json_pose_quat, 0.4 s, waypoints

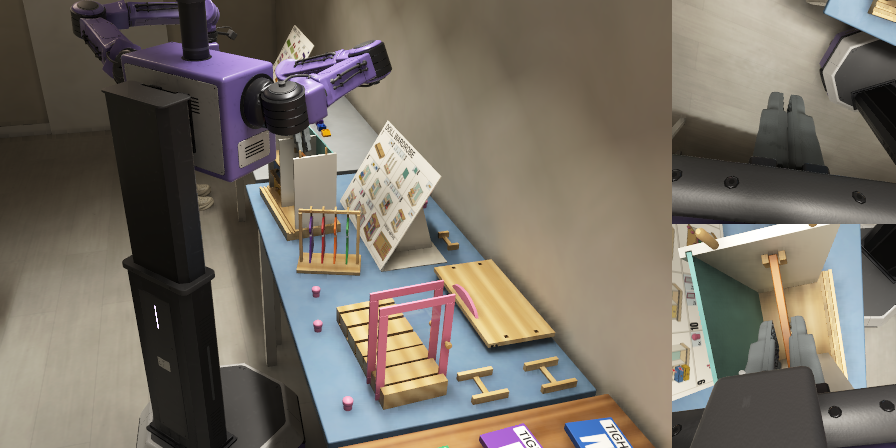R 373 -57 243, -27 -41 -87, -82 58 -2, 14. L 444 370 348, 0 0 -100, -50 -87 0, 4. Base. Camera -997 -1128 962, 72 50 -49, 58 -82 1
{"right": {"position": [0.373, -0.057, 0.243], "rotation": [0.220, 0.442, -0.861, 0.125], "gripper": 0.014}, "left": {"position": [0.444, 0.370, 0.348], "rotation": [0.001, 0.966, -0.257, 0.001], "gripper": 0.004}, "base": [0.000, 0.000, 0.000]}

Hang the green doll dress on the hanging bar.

{"right": {"position": [0.375, -0.061, 0.271], "rotation": [0.180, 0.290, -0.927, 0.154], "gripper": 0.017}, "left": {"rotation": [0.000, 0.966, -0.257, 0.001], "gripper": 0.007}, "base": [0.000, 0.000, -0.001]}
